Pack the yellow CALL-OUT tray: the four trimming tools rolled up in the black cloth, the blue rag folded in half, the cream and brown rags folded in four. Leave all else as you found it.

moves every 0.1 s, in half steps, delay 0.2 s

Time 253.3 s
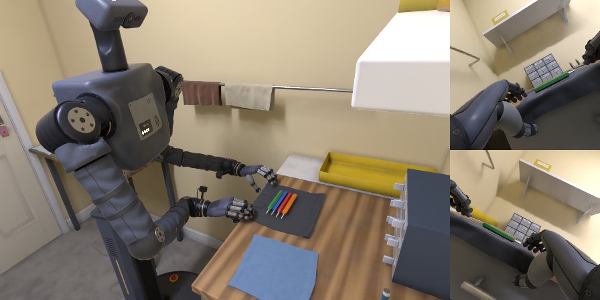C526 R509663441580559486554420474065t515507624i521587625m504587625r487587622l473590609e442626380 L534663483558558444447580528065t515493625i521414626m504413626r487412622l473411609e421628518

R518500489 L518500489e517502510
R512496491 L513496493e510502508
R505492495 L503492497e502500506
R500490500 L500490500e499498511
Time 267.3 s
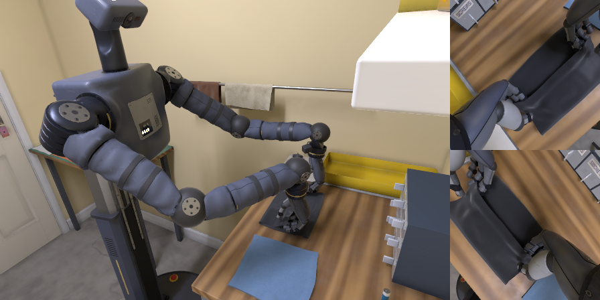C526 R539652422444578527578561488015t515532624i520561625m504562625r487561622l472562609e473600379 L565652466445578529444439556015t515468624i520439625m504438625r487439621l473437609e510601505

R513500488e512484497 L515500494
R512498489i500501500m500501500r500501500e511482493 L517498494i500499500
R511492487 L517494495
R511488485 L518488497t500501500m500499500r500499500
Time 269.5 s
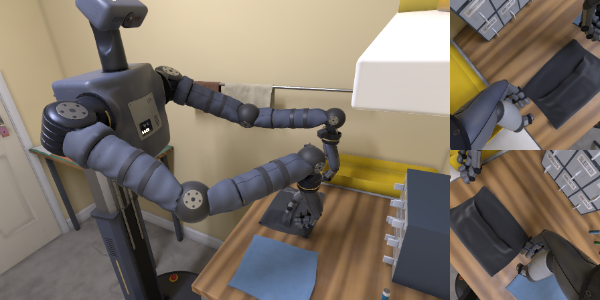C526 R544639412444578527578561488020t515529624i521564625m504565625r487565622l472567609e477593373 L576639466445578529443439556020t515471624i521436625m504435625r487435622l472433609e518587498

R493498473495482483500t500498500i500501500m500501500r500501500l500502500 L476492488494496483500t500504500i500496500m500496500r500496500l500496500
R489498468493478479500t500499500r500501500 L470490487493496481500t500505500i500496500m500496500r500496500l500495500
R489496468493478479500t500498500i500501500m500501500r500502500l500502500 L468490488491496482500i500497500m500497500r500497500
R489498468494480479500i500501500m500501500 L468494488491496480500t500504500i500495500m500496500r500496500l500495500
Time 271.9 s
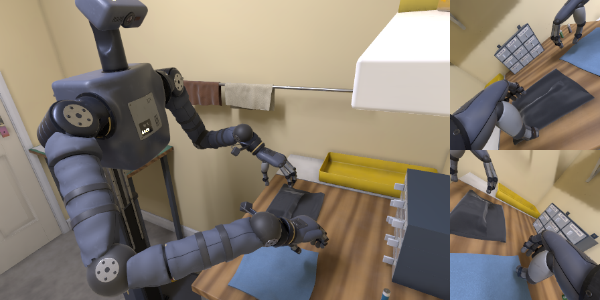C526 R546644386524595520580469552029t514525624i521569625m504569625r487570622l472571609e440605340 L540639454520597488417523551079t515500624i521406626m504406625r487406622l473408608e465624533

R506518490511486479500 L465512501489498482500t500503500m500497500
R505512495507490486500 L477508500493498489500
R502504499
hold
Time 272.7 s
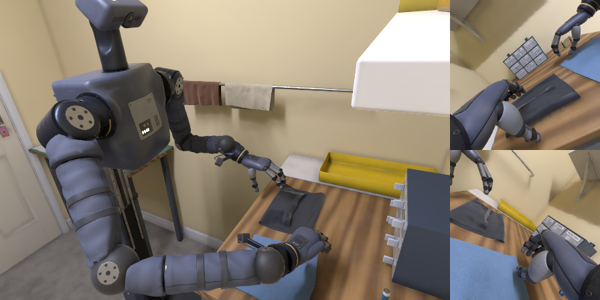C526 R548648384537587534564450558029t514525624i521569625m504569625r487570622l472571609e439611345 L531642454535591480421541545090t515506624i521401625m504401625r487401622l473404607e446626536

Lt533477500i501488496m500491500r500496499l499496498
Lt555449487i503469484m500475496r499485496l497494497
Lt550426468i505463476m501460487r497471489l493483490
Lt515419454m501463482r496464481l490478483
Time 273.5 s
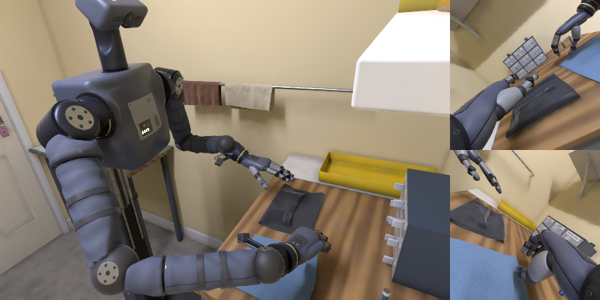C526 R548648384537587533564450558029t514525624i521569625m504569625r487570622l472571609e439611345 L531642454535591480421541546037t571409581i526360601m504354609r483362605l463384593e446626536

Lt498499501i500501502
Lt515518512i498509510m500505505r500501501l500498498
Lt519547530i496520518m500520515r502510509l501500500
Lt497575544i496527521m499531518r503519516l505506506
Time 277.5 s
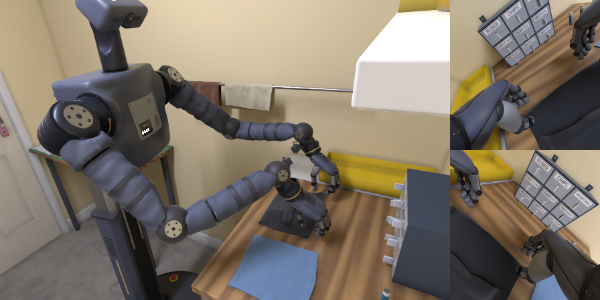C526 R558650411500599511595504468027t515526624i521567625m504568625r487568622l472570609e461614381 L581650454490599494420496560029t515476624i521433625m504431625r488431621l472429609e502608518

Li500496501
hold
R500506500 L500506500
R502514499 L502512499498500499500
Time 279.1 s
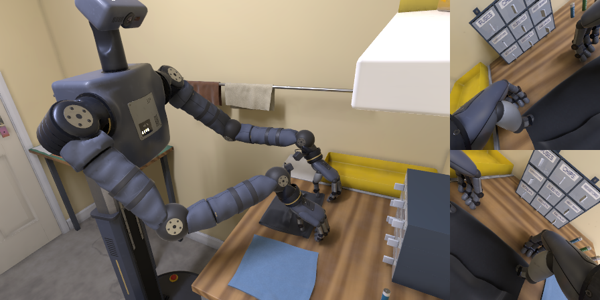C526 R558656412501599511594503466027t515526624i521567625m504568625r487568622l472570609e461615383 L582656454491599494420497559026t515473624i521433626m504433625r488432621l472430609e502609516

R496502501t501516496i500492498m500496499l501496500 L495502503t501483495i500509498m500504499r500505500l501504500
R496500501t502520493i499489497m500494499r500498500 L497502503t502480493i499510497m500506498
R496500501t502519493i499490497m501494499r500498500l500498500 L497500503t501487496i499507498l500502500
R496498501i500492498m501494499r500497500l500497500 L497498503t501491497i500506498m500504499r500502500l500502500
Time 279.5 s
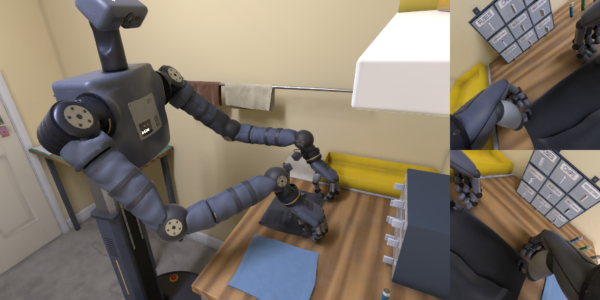C526 R557656413500599511594503466008t516540621i521560624m504564624r487563622l472565609e460615383 L581656455491599494420497560004t516458620i521441624m504437624r488439622l472436609e501609517

R494498502t502511496i500491497m500495499r500497500l500497500 L497498503t501495498m500503500r500503500l500503500
Rt502510496i500489496m500496499r500496500l500496500 L497498503t502490495i500510497m500504500r500503500l500503500
R496500501t501507497i499491497m500496499r500496500l500496500 L496498501t502490495m500504500r500503500
R496500501t502507497i499490497 L496500501t502489495l500502500
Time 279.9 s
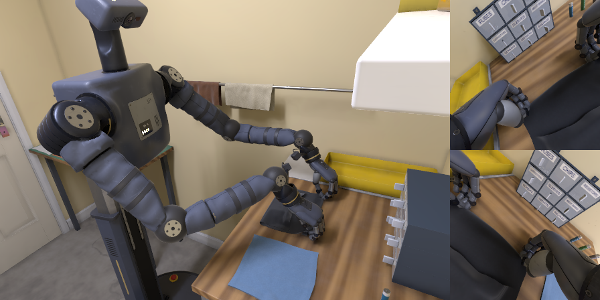C526 R556656413500599511594503466000t516551617i521556623m504557623r487560622l472561609e459616383 L581656455491599494420496559000t516452619i521443623m504442623r488441622l472439609e501609518

R496500501t502508497r500498500l500498500 L497500503i499511496m500503499r500502500l500502500
Ri499488496m500497500r500498500l500498500 Lt502489495i499512496r500502500l500502500
R498498501t502509496m500496499r500498500 Lt502489495m500503499r500502500l500502500
Rt503510495i499487495r500498500l500498500 Lr500502500l500502500
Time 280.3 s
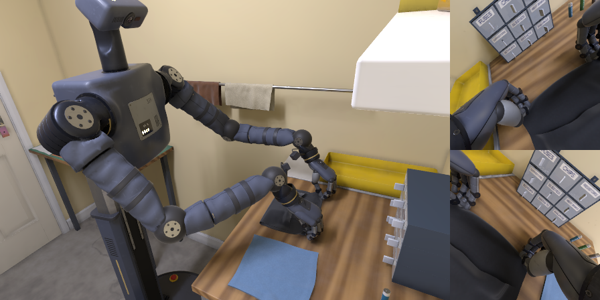C526 R556656413500599511594503466000t515552618i521557624m504556623r487556622l472558610e459616383 L580656456491599494420497559000t516450618i521443624m504445623r488444622l472442609e500610518

Rm500496499r500498500 Lt502488494i499513495
Lm501503499r500501500l500501500
Ri500487495l500499500 Lr500501500l500501500
R500500500t503511495m500497499r500499500 Lt503487494m500503499
Rt500488506i500499501m500500502r500496500l500496500 Lt500508506i499502501m499500503r500505500l500505500
Rt500490506i499497501m500498502r500494500l500494500
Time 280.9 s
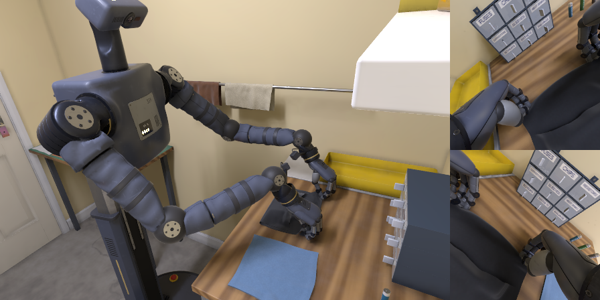C526 R555656413500599511594503466000t515552618i521556625m504554623r487553622l472555610e459616383 L580656456491599494420496559000t515450619i522444624m505446623r488447622l472445609e500610518

R498494501499502498500t500492505i499495500m500497501 L498494501498500499500t500505504i500505500m500502501r500505500l501505500
R496486501498502494500t500499502i500493499m500495500 L497486503497498497500t500498501i500507499m500505500
R492482502498500492500t500503501i500493499m500495500 L495482503497498495500t500495500i500506499
R492482502498500494500t500505500m500495500 L495482503496500493500i500507498m500505500
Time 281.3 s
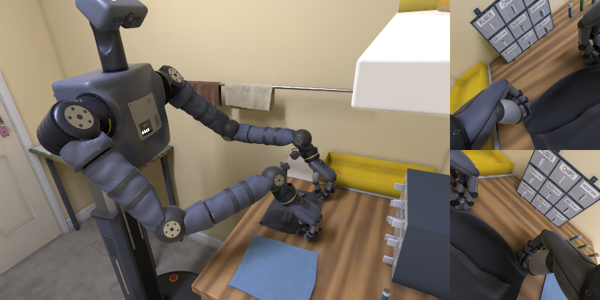C526 R555655413501599511594503465000t515542624i521554626m504552625r487548622l472550610e458616383 L580655456491599493420497560000t515457625i521445626m504447625r488451622l472450609e500610519

R496488501499500496500t501506498m500498499 L496488501t501488496i499509497m501504498
Rt502518494i498488496m501494497 Lt503477491i498514495m501507497
Rt503529487i498482492m501491495 Lt504467485i497519492m501509495
Rt504532485i498481491m501490495
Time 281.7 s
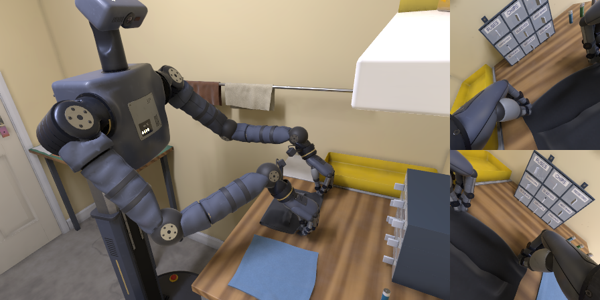C526 R554652414506599510594498465000t515542625i522552626m503549626r487547622l472549610e457617382 L579652456496599491419502559000t515457626i522448626m504451626r488453622l473451609e498610522

Ri499480491 Lt501502500i499501500m500498500r500496500l500496500
Rt506529486 Lt501504500i499500500
Lt500503499
Ri498480491
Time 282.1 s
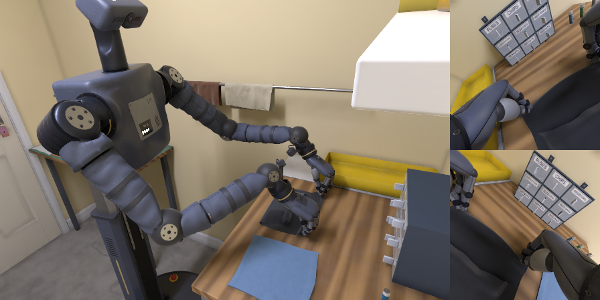C526 R554652414506599509594498465000t513547624i521552626m502547626r487547622l472549610e457617382 L579652456495599491419502559000t514454625i522449626m503451626r488452622l473450609e498610522

Rt505527487 Lt500498499
Lt501496499i500501500m500501500
Li500502499m500501499
Li500502499
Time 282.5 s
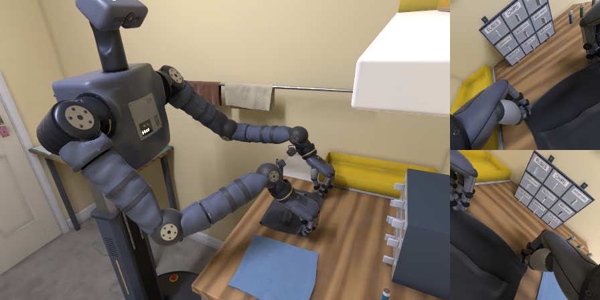C526 R554652414506599509594498465000t513548624i522552626m502547625r487547622l472549610e457617382 L579652456495599491419502559000t514458624i522449626m504449626r488449622l473447609e498610522

hold
Lt501496498
Li499503499
Lt501496499
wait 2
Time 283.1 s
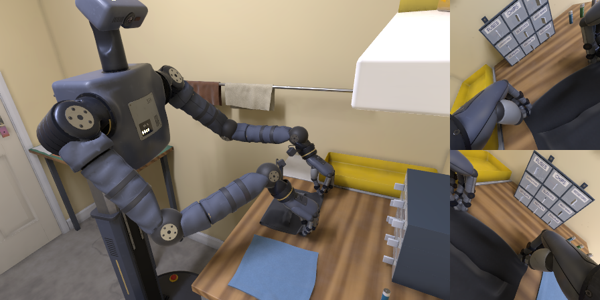C526 R554652414506599510594498465000t513549624i522552626m502547625r487547622l472549610e457617382 L579652456495599491419502559000t514457624i522449626m504450625r488449622l473447609e498610522

hold
hold
Li500502499
hold
hold
Li500503499
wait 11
Rt505525488i497481492m503493496
R500500500501500502500t504516493i498486494m502495497r500502500l500502500 L499500498501500502500t501499499i499500500m500499500r500498500l500498500
R501500502t502496499i499501499m501507499r500510500l499511501 Lt500507500i500494500m500493500r500493500l500494500
R502500501501500502500t500496501i498500500m500503500r500504500l500504500 L499498498502500501500t500506500i500496500m500496500r500495500l500495500
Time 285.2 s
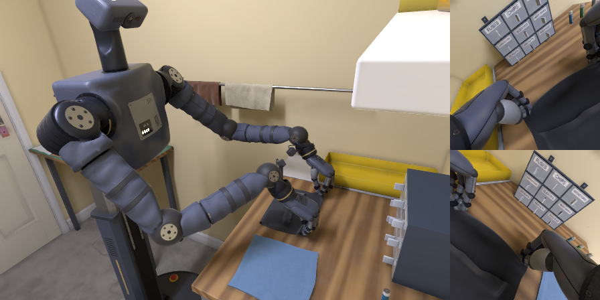C526 R554652414505599510594498465000t514548624i523552626m504547626r487547622l472549610e457617382 L579652456495599491419502559000t514457624i522448626m504449625r488449622l473447609e498610522

R502500501501500502500t500488500i499506499m500511500r500508500l500511500 Lt500512500i500489500m500490500r500492500l499490500
R500498500501500502500t500493501i499502500m500505501r500502500l501502499 L500500500501500502500t500505500i499496500m500496500r500496500l500496500
R500498500501500502500t501487500i500509499m500511500r500511500l501508499 Lt501508500i499492499m500491500r500491500l500492500
R501500502501500502500t500496500i500503499m500503500r500503500l501501500 L499500498501500502500t501503500i499497499m500496500r500495500l500496500
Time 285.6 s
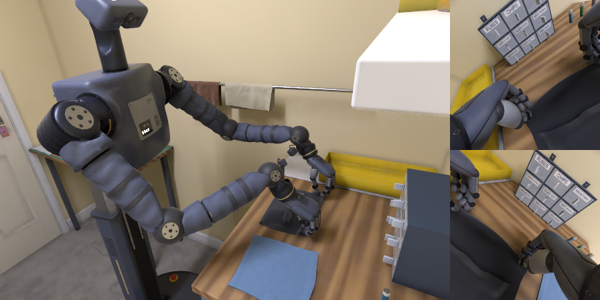C526 R555652414504599510594500465000t515540624i521555626m504555625r487555622l472559610e458617382 L579652456494599492419500559010t514466624i522440626m504441625r488441622l472438609e499610521

Rt500490500i500509499m500509500r500509500l500508500 Lt501507500i500493500m500492500r500492500l500492500
R502500499501500502500t500497500i500503500m500503500r500503500l500503500 L499500498502502501500t500504500m500496500r500496500l500496500
Rt500490500i500510500m500510500r500510500l500511500 Lt500507500i500493500m500494500r500494500l500494500
R502500499501500502500t500497500i500503500m500503500r500503500l500504500 L499498498501500502500t500504500i500496500r500497500
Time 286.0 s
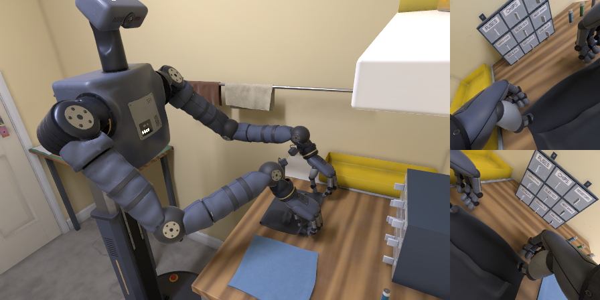C526 R555652414502599510594501465017t515531625i521563625m504563625r487563622l472565609e458617383 L579652456493599492419499559024t515472624i521434625m504433625r488433622l472431609e499610520

R501500502t500491500i500509500m500509500r500509500l500509500 Lt500506500i500494500m500494500r500494500l500494500
R501500502501500502500t500497500i500503500m500502500r500503500l500502500 L500500500501500502500r500496500
R501500502t500492500i500508500m500508500r500508500l500508500 L500500500502500501500t500506500i500494500m501494500r500494500l500494500
R501500502501500502500t500494500 L499500498502500501500
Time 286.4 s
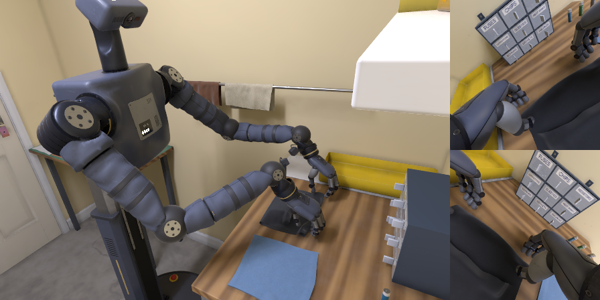C526 R555652414501599511594503465033t515523625i521571625m504571625r487571622l472574610e459616383 L579652456491599493420497559036t515479624i521427625m503427625r488427622l472425609e500609520

R500506500 L499506498i500498500m500498500
R500510500 L498512501
R498514501 L498514501
R499514502 L498512501
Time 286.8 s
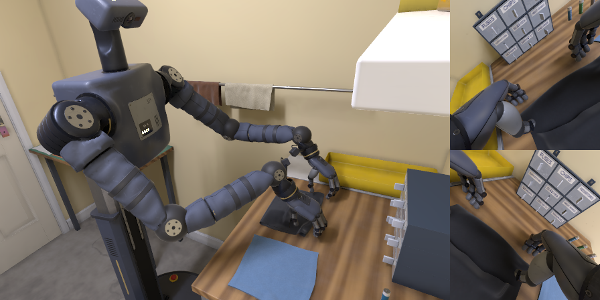C526 R555653414500599511594504465045t515517625i521577625m504577625r487577622l472580610e459616383 L579653455491599494420496559045t515483624i521423625m504423625r488422622l472420609e500609519

R498510501 L498510501
R500508500 L500508500
R500508500 L500506500
R498508501 L500506500
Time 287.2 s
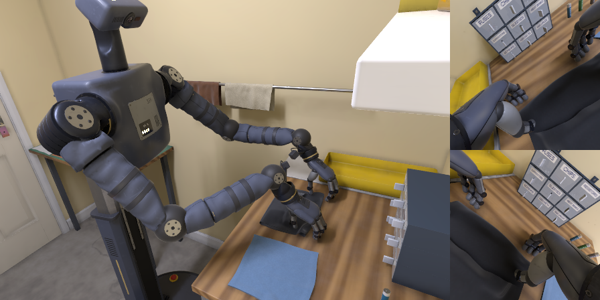C526 R555655415500599511594504465046t515517625i521577625m504577625r487578622l472580610e459616384 L579655456490599494420496559045t515483624i521423625m504423625r488422622l472420609e500610519

hold
Rm500501501
hold
Lm501499501
Rt500502500r500498500l500498500 Lt500499500m500499501r500502500l501502500
Rt501508499i500497500m500499500 L499506502t501493500i500503500m500501501
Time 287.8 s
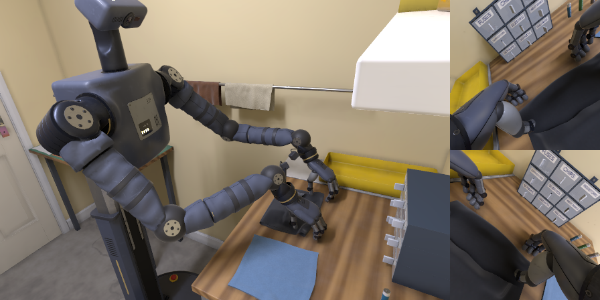C526 R555656415501599511594503465046t515516625i521577625m504577625r487578622l472580610e459616384 L579656455491599494420496559045t515483624i521423625m504423625r488422622l472420609e499610519

R496506501t501515498i499493499m500497500r500497500l500497500 L497506503t501486498i500507499m500503499r500504500l500504500
Rt502522495i499489498m500494499 L495506503t502478495i499511498m500506499
R494506502t501520495i500489498m500492499r500497500l500497500 Lt502480495i499511498m500508499r500506500l500506500
Rt501514496i500491499m500492500r500493500l500493500 L497502505t501484495i500510498m500507499r500506500l500506500
R494504502502500501500t499486504i500503502m500499502r500496500l500497500 L495502505501500502500t501488496i500509498m500507499r500506500l500506500
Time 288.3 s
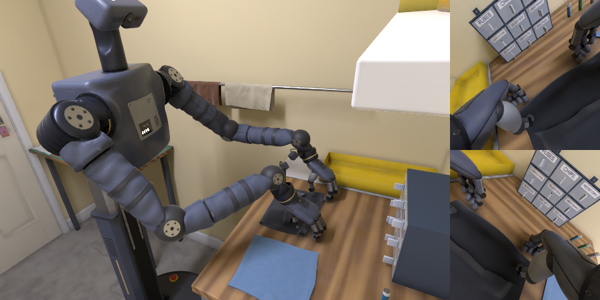C526 R555656415501599511594503465026t516531622i521570624m504575624r487575622l472577609e458617384 L579656456491599494420496559026t516469622i521430624m504426624r488426622l472424609e499610519

Rt499489504i500504501m500502501r500493500l500494500 Lt500496500i500505500m500505500r500506500l500505500
R494504500t499495503i500501501m500501501r500495500l500495500 L496502501t499502502r500506500l500505500
Rt500501500i500499500r500497500l500496500 L496502501t499506504i500499501m500502501r500505500l500505500
R494506502t499496501i500499501m500497501l501500500 L497502503t499506503i500499501r500504500l500504500
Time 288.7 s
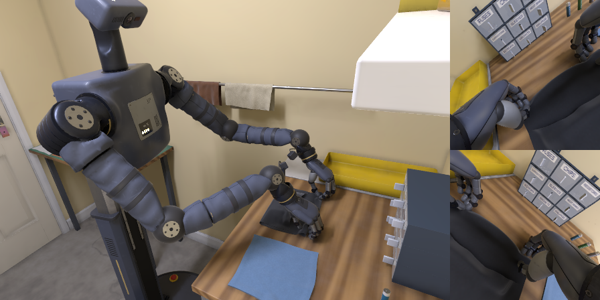C526 R554656415500599511594504466022t516531623i521567625m504569624r487569622l472571610e458617384 L578656456491599494420496559000t517453617i521441622m504435623r488433622l472431609e499610520

R494506502m500496501 Lt499507503i500498501m500500501r500501500l500501500
R494506500t500498501i500498500m500496500r500499500l500499500 L497500503t499510504i501494502m500497502r500499500l500499500
R494506500t500499500i500499500m500498500r500498500l500497500 Lt499510503i501495502m500499502r500497500l500497500
R494506500t501509498i500495499r500496500l500495500 L499502502t500505501i500499501m500502501r500499500l501500500
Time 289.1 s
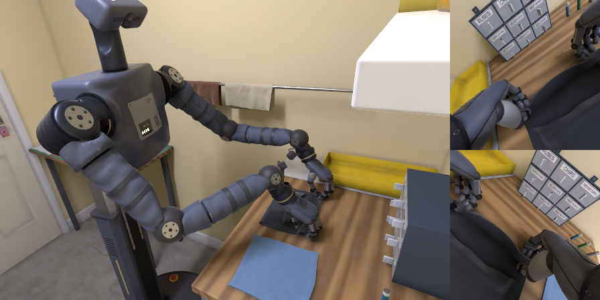C526 R553656416500599512594504466023t515529624i521566626m504568625r487566622l473568610e457617384 L577656457491599494420496559006t516460622i520440624m504437624r488438622l472436609e498610521

Rt502517495i500491497m500497499r500496500 L497504503t501493498i500503499m500501500r500504500l501504500
R496506499t503525491i500487496m500494498 L497504503t501484495i499507498m500502499
R494504502t502521491i500489496m500494498l500499500 L497504503t502478492i499510496m500504498
R494502502t501514494i500491497m500495499r500498500l500498500 L497502503t502479491i499511496m500505498
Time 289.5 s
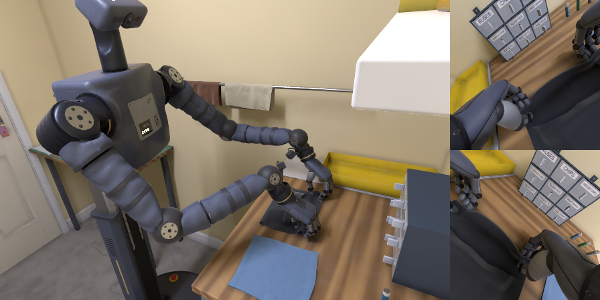C526 R553656416500599512594504466011t516537622i521560624m504566624r487562622l473564610e457618383 L577656457491599494420496559014t515466624i521438625m504437625r488437622l473436610e498611521

R496502499i499490497
R496502499t501513494i499489496m500497499r500497500l500498500 L499500502i500510497r500501500l500501500
R496502501t501513494i499488496m500497500l500498500 L497500503t502485493i500511497m500503500
R496502501i499487496r500498500l500498500 Lt502485493r500502500l500502500
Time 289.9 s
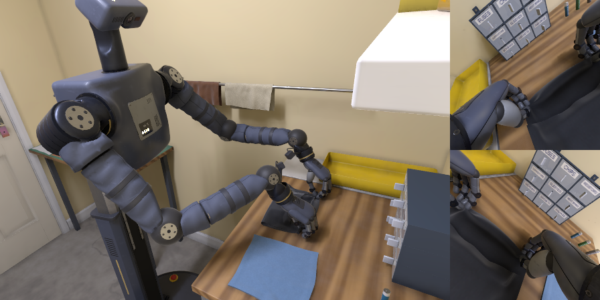C526 R552656416500599512594504466000t517546620i521559624m504560623r487560622l473562610e456618383 L576656458490599494420496559000t516454620i520440624m504441623r488441622l473439609e497611522

R496502501t502514494 L496500501t502484493i500513496
R496502501t502515493i499486495m500496499r500498500l500498500 L497502503m500503499r500502500l500502500
Rr500498500l500498500 Lt502483492i499514495m500504499
Rt502516493i500485495 L500502500r500502500l500502500
